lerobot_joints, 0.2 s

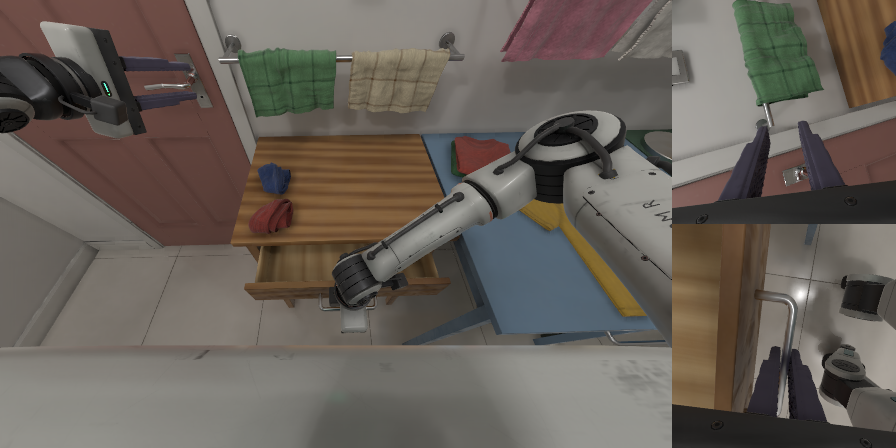R joints 84 9 -126 115 63 -62 25, 279 -32 737, 6 0 -100, -100 -3 -6, 10. L joints 92 78 -89 117 51 -31 -46, 607 291 1124, 89 -29 -35, -33 11 -94, 36. Torso joints 370. Base. Head 0 56. Camera 141 0 1327, 56 0 -83, 0 -100 0
{"right_j1.pos": 83.5, "right_j2.pos": 9.0, "right_j3.pos": -125.5, "right_j4.pos": 115.4, "right_j5.pos": 62.5, "right_j6.pos": -62.4, "right_j7.pos": 25.0, "right_grip.pos": 8, "left_j1.pos": 92.4, "left_j2.pos": 78.4, "left_j3.pos": -88.9, "left_j4.pos": 117.4, "left_j5.pos": 51.5, "left_j6.pos": -30.9, "left_j7.pos": -46.3, "left_grip.pos": 28, "t1.pos": 370.3, "forward.pos": 0.0, "left.pos": 0.0, "turn_left.pos": 0.0, "pan.pos": 0.0, "tilt.pos": 56.0}

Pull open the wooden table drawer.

{"right_j1.pos": 82.4, "right_j2.pos": 9.5, "right_j3.pos": -124.8, "right_j4.pos": 115.9, "right_j5.pos": 66.5, "right_j6.pos": -61.1, "right_j7.pos": 22.9, "right_grip.pos": 6, "left_j1.pos": 92.4, "left_j2.pos": 78.5, "left_j3.pos": -88.8, "left_j4.pos": 117.5, "left_j5.pos": 51.5, "left_j6.pos": -30.9, "left_j7.pos": -46.3, "left_grip.pos": 28, "t1.pos": 370.1, "forward.pos": 0.2, "left.pos": 0.0, "turn_left.pos": 0.0, "pan.pos": -0.1, "tilt.pos": 55.9}
